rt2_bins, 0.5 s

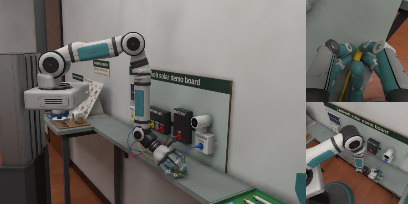R 620 -84 16, 70 -41 -59, -71 -26 -66, 25, tips 0 -20 146, 19 -6 147, 12 16 146, 13 -17 93, -17 -7 147. Base. Camera 492 -1299 567, 0 98 -19, 100 0 1

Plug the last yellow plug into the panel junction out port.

0 128 128 128 128 128 128 223 128 128 128 128 128 128 124 122 128 128 128 128 136 132 125 128 128 128
